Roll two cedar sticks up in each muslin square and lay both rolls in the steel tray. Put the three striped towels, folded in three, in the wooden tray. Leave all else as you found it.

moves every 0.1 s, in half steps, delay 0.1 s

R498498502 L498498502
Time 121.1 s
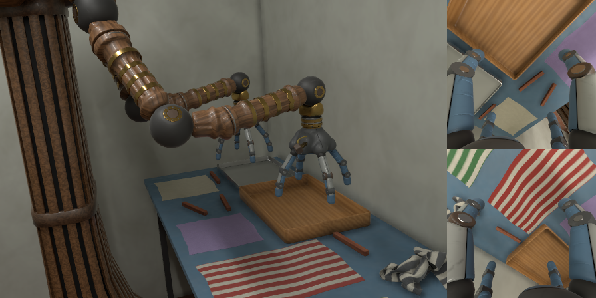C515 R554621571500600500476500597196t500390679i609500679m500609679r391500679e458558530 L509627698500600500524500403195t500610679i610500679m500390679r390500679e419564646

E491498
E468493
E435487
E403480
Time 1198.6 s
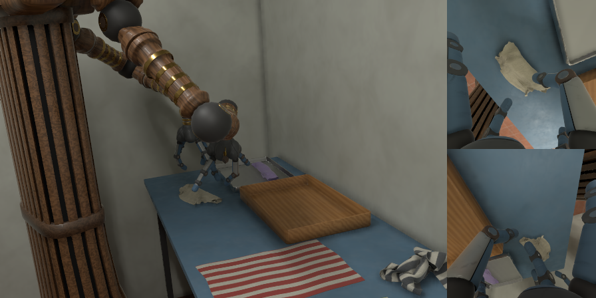C515 R485643666487597520430476567025t500478679i646500657m500522679r354500658e482563549 L454644729500600500584500554069t500545679i645500659m500456679r354500657e383539797

hold
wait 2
R497498500
R496496502 L496500502
hold
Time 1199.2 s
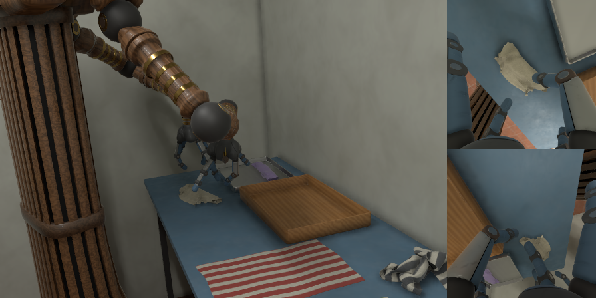C515 R485643666487597520430476567025t500478679i646500657m500522679r354500658e482563549 L454644729500600500584500554069t500545679i645500659m500456679r354500657e382539797

hold
hold
R497504500e499510504 L497502500
R497516500e499522504 L497516500e500518500
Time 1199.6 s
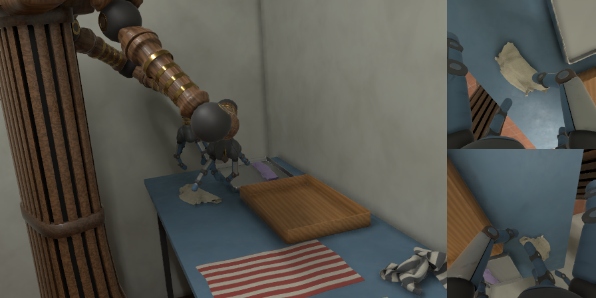C515 R485644666487597520430476567025t500478679i646500657m500522679r354500658e482563549 L454645730500600500584500554069t500545679i645500659m500456679r354500657e382539797

R497532500e502534504 L497532500e501534498
R497544500e502542504 L497544500e501544498
R497550500e501546506 L497550500e503548497
R498546499e502544504 L497546500e501544498
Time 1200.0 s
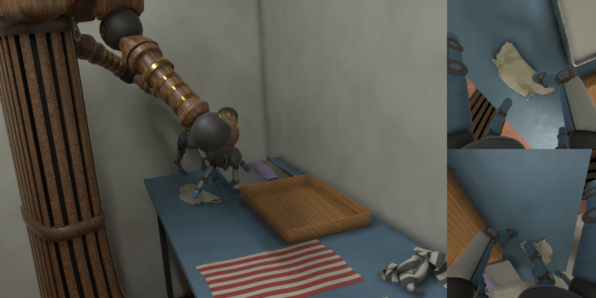C515 R485653666487597520430476567025t500478679i646500657m500522679r354500658e482572549 L454654730500600500584500554069t500545679i645500659m500456679r354500657e382548796

R498540499e502542504 L497540500e501542498
R497532500e502540504 L497532500e500538500
R497520500e503534503 L496520499e500528503
hold
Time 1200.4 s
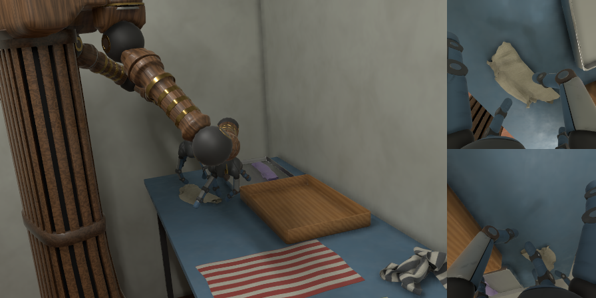C515 R485661666487597520430476567025t500478679i646500657m500522679r354500658e482581549 L453662730500600500584500554069t500545679i645500659m500456679r354500657e382556797

hold
hold
L497500500
R497498500
Le494514495
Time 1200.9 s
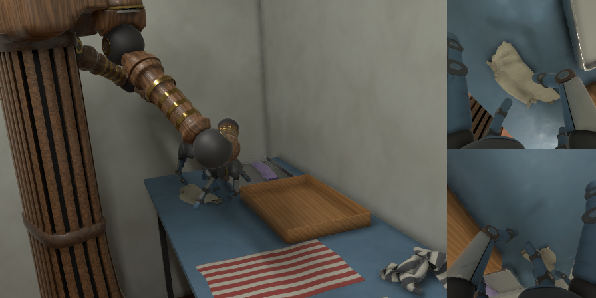C515 R485661666487597520430476567025t500478679i646500657m500522679r354500658e482581549 L453662730500600500584500554069t500545679i645500659m500456679r354500657e382556797

Le479534491
L498500499e470550483
Le468556479
Le469554478
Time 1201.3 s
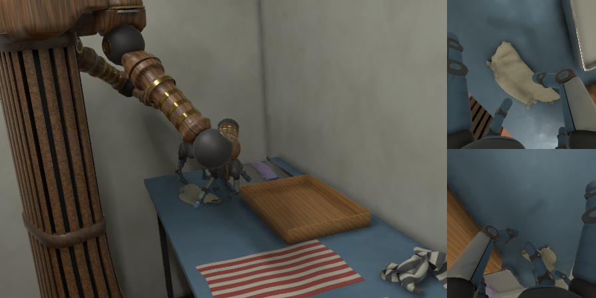C515 R485660666487597520430476567025t500478679i646500657m500522679r354500658e482581549 L454662730500600500584500554069t500545679i645500659m500456679r354500657e376566794

Le470552476
Le470552473
Le473552470
Le474550469
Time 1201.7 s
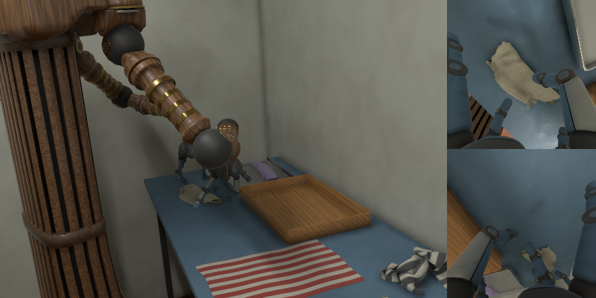C515 R485660666487597520430476567025t500478679i646500657m500522679r354500658e482581549 L454662730500600500584500554069t500545679i645500659m500456679r354500657e368578788

Le475548467
Le479544465
hold
hold
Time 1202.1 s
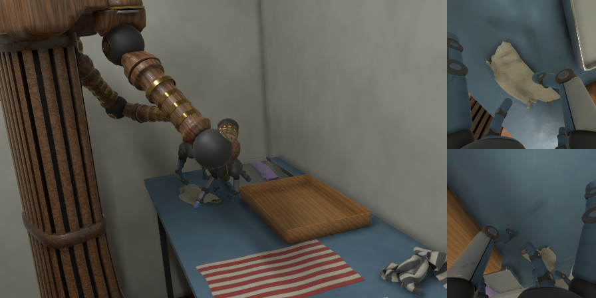C515 R485660666487597520430476567025t500478679i646500657m500522679r354500658e482581549 L454662730500600500584500554069t500545679i645500659m500456679r354500657e364586782

hold
L499504502
L500510503
L502518501e500510490
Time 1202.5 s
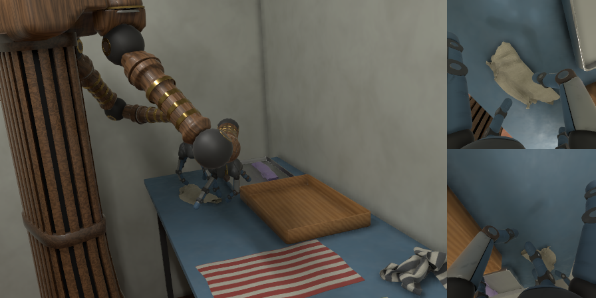C515 R485660666487597520430476567025t500478679i646500657m500522679r354500658e482581549 L454663730500600500584500554069t500545679i645500659m500456679r354500657e364586782

L503524503500498500500
L505526504
L505524504
L503524503
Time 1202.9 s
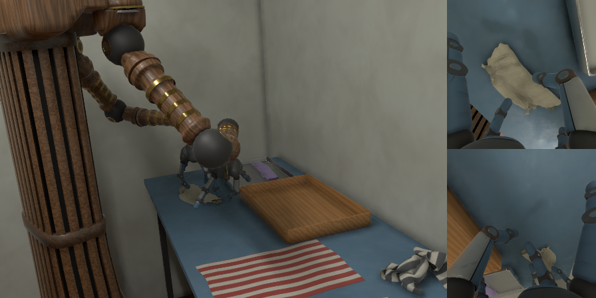C515 R485660666487597520430476567025t500478679i646500657m500522679r354500658e482581549 L455668730499600500584500555069t500545679i645500659m500456679r354500657e364588780

L499526502
L497526500
L499524502
L499520502
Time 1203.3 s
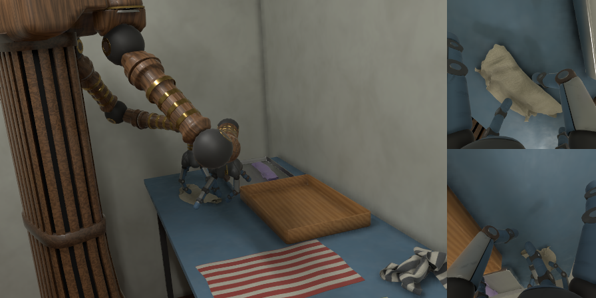C515 R485660666487597520430476567025t500478679i646500657m500522679r354500658e482581549 L456674731499600500584500555069t500545679i645500659m500456679r354500657e364589778

L499514502
L497506500
hold
hold
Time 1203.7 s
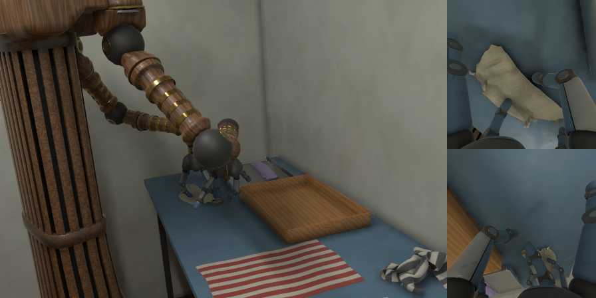C515 R485660666487597520430476567025t500478679i646500657m500522679r354500658e482581549 L456677731500600500584500555069t500545679i645500659m500456679r354500657e364590778

L499498502t500497500m500503500
L500498503t500491500m500508500
L503500503t500487500m500512500
L503500503t500487500m500512500
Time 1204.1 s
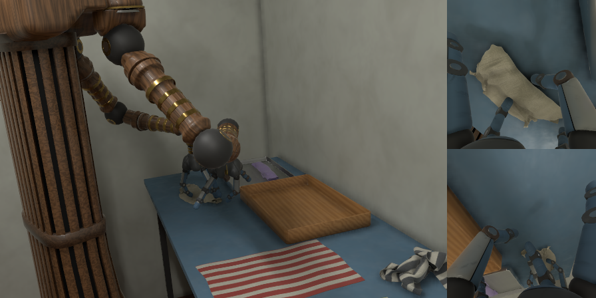C515 R485660666487597520430476567025t500478679i646500657m500522679r354500658e482581549 L456677731500600500584500555054t500536679i645500659m500462679r354500657e365590778

L502498504t500487500m500513500
L502498504t500494500m500507500
Lt500496499m500506499
L502498501t500495498i501500499m500506497r501500501
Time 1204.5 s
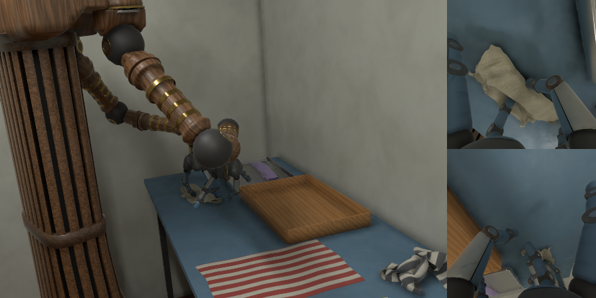C515 R485660666487597520430476567025t500478679i646500657m500522679r354500658e482581549 L457677732500600500584500555036t500526680i645500659m500470680r354500657e365590778

L503500503t500492497i498500501m500511495r505500504
L502500504t500489495i494500505m500516492r508500506
Lt500489495i492500507m500517493r508500506
Li493500505m500517493r508500506
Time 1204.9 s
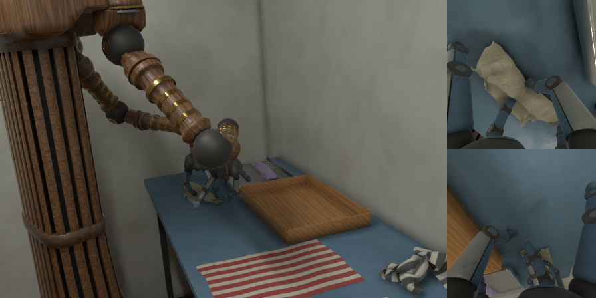C515 R485660666487597520430476567025t500478679i646500657m500522679r354500658e482581549 L458677732500600500584500555033t500524679i636500666m500471679r362500664e366589778

Li494500504r508500506
Li495500503r508500505
Li493500504r508500505
Li493500504r508500505
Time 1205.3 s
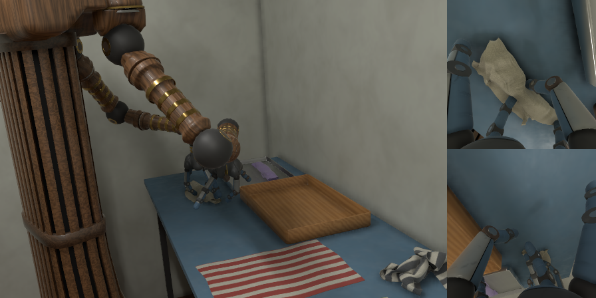C515 R485660666487597520430476567025t500478679i646500657m500522679r354500658e482581549 L458677732500600500584500555032t500524679i629500671m500472679r371500669e366589778

Li493500504r508500504
Li493500504r508500504
Lr507500504
Li496500502r505500503
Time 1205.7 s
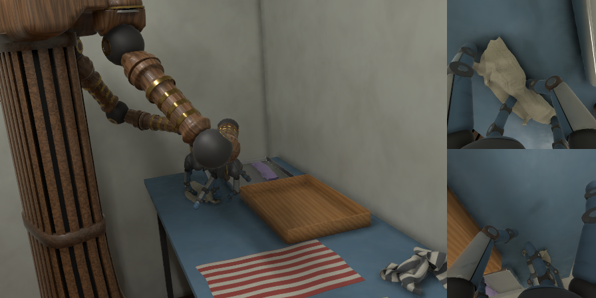C515 R485660666487597520430476567025t500478679i646500657m500522679r354500658e482581549 L458677732500600500584500555032t500524679i621500675m500472679r380500675e366589778

Lr504500502
hold
Li498500500
hold
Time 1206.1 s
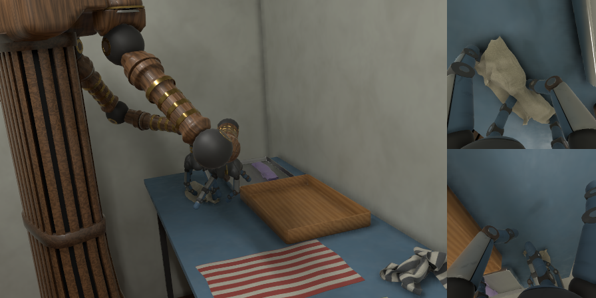C515 R485660666487597520430476567025t500478679i646500657m500522679r354500658e482581549 L458677732500600500584500555032t500524679i618500676m500472679r384500677e366589778

Li498500501
hold
hold
Li499500500
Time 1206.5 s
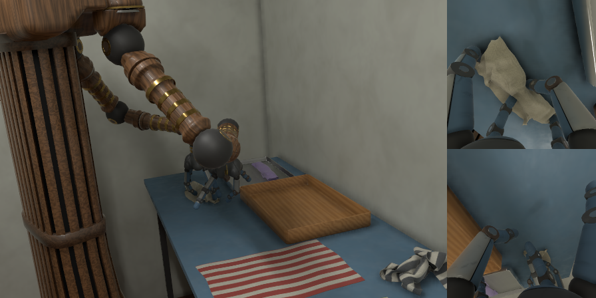C515 R485660666487597520430476567025t500478679i646500657m500522679r354500658e482581549 L458677732500600500584500555032t500524679i616500677m499472679r384500677e366589778

hold
hold
hold
hold
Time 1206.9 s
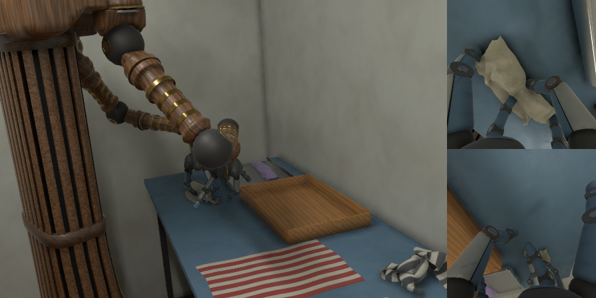C515 R485660666487597520430476567025t500478679i646500657m500522679r354500658e482581549 L458677732500600500584500555032t500524679i615500677m500472679r384500677e366589778

hold
hold
hold
hold
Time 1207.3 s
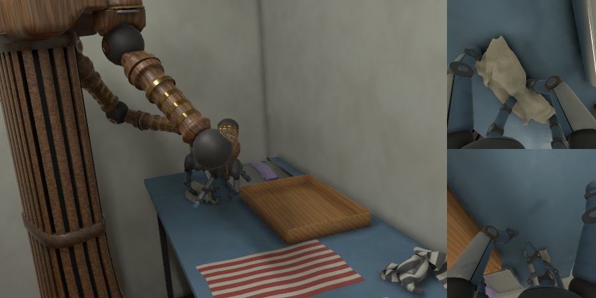C515 R485660666487597520430476567025t500478679i646500657m500522679r354500658e482581549 L458677732500600500584500555032t500524679i615500677m500472679r384500677e366589778

hold
hold
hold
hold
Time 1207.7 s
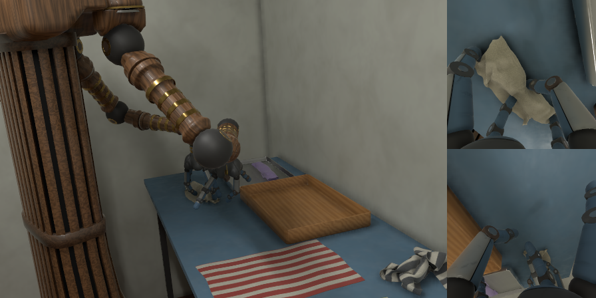C515 R485660666487597520430476567025t500478679i646500657m500522679r354500658e482581549 L458677732500600500584500555032t500524679i616500677m500472679r384500677e366589778

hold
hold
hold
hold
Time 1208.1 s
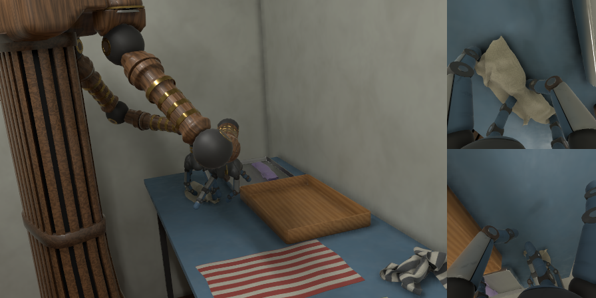C515 R485660666487597520430476567025t500478679i646500657m500522679r354500658e482581549 L458677732500600500584500555032t500524679i616500677m500472679r384500677e366589778

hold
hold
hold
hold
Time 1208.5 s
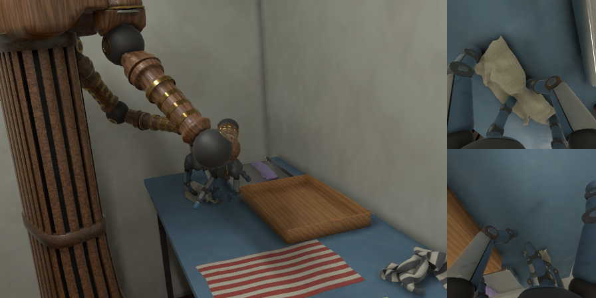C515 R485660666487597520430476567025t500478679i646500657m500522679r354500658e482581549 L458677732500600500584500555032t500524679i616500677m500472679r384500677e366589778

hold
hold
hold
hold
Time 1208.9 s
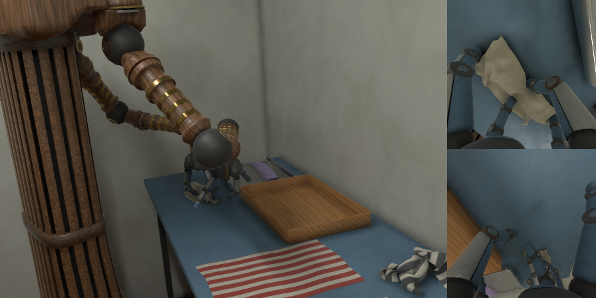C515 R485660666487597520430476567025t500478679i646500657m500522679r354500658e482581549 L458677732500600500584500555032t500524679i616500677m500472679r384500677e366589778

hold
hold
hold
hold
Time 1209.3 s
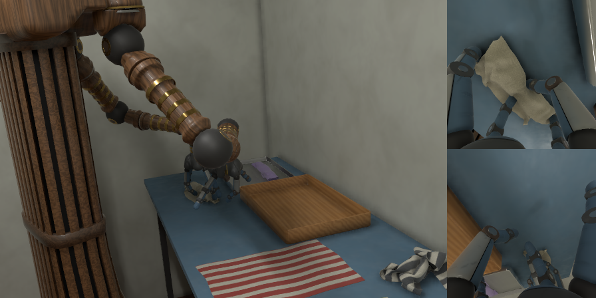C515 R485660666487597520430476567025t500478679i646500657m500522679r354500658e482581549 L458677732500600500584500555032t500524679i616500677m500472679r384500677e366589778

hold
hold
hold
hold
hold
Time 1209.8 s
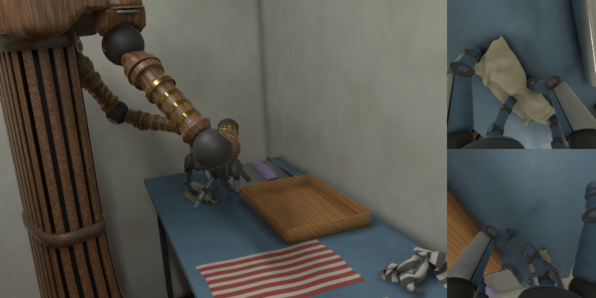C515 R485660666487597520430476567025t500478679i646500657m500522679r354500658e482581549 L458677732500600500584500555032t500524679i616500677m500472679r384500677e366589778

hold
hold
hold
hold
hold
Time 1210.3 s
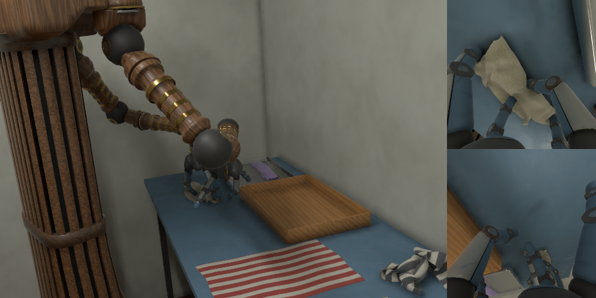C515 R485660666487597520430476567025t500478679i646500657m500522679r354500658e482581549 L458677732500600500584500555032t500524679i616500677m500472679r384500677e366589778

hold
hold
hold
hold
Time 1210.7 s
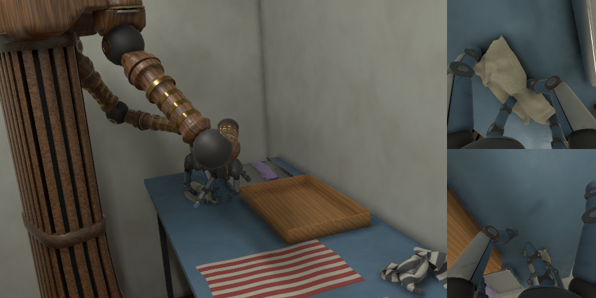C515 R485660666487597520430476567025t500478679i646500657m500522679r354500658e482581549 L458677732500600500584500555032t500524679i616500677m500472679r384500677e366589778

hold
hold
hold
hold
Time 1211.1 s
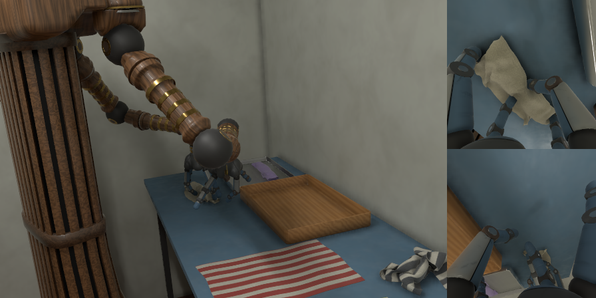C515 R485660666487597520430476567025t500478679i646500657m500522679r354500658e482581549 L458677732500600500584500555032t500524679i616500677m500472679r384500677e366589778

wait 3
L497498497
L497496497
L497492500
L497486500
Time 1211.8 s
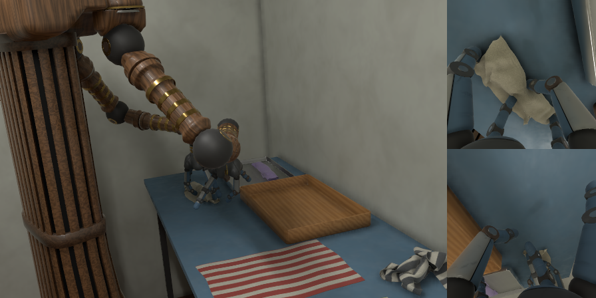C515 R485660666487597520430476567025t500478679i646500657m500522679r354500658e482581549 L458676732500600500584500555032t500524679i616500677m500472679r384500677e366589778

L496484499
L496486499
L496486499
L497486500
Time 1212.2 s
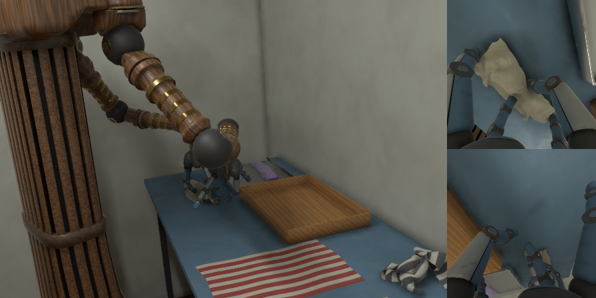C515 R485660666487597520430476567025t500478679i646500657m500522679r354500658e482581549 L458672732500600500584500555032t500524679i616500677m500472679r384500677e366588779

L498486499
L498486499
L497486500
L497486500
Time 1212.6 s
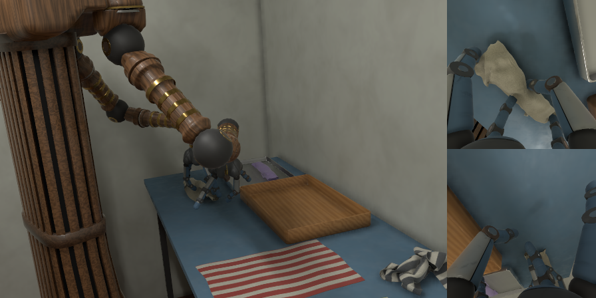C515 R485660666487597520430476567025t500478679i646500657m500522679r354500658e482581549 L458670732500600500584500555032t500524679i616500677m500472679r384500677e366588780

L496488499
L497490500
hold
hold
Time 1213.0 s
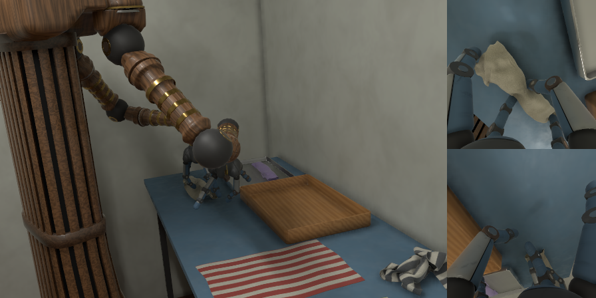C515 R485660666487597520430476567025t500478679i646500657m500522679r354500658e482581549 L458668732500600500584500555032t500524679i616500677m500472679r384500677e366587780

hold
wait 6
L497490503500494500500
L497480507500486500500
L494472513500478500500
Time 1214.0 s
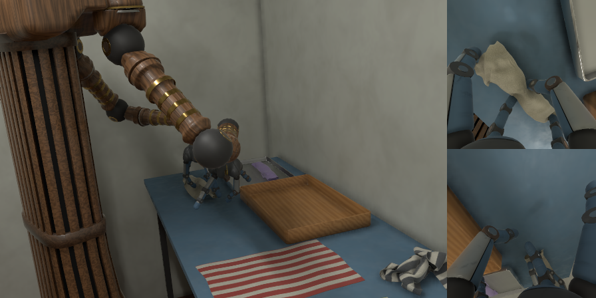C515 R485660666487597520430476567025t500478679i646500657m500522679r354500658e482581549 L458665733500600500579500561032t500524679i616500677m500472679r384500677e365587780

L493472518500472500500
L495478516500468500500
L496488512500468503500
L497494510500468503500
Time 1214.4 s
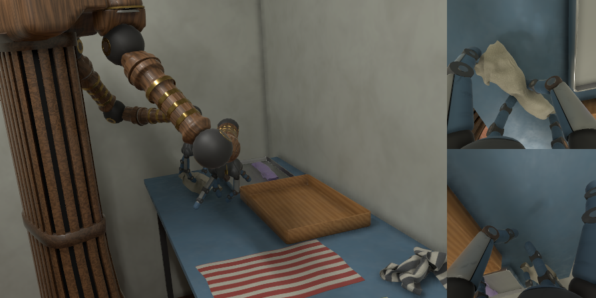C515 R485660666487597520430476567025t500478679i646500657m500522679r354500658e482581549 L457662736499600500564501576032t500524679i616500677m500472679r384500677e362589779

L497494513500468503500
L496494512500468503500
L497494513502468501500
L494494513502468501500e495518481
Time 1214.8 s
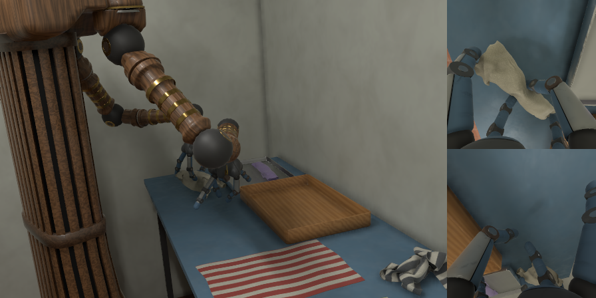C515 R485660666487597520430476567025t500478679i646500657m500522679r354500658e482581549 L457661739497600500543502590032t500524679i616500677m500472679r384500677e361593776

L496494512500468503500
L497496513500468503500
L497496513500468503500
L494496513502468504500
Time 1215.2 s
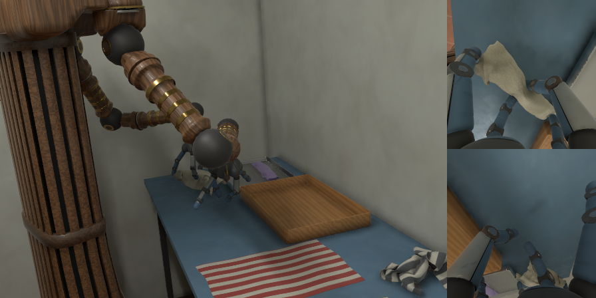C515 R485660666487597520430476567025t500478679i646500657m500522679r354500658e482581549 L456660742495600498519502598032t500524679i616500677m500472679r384500677e359596772

L494496513503468503500
L496496515503468503500
L496496515502468504500
L497498513502470504500
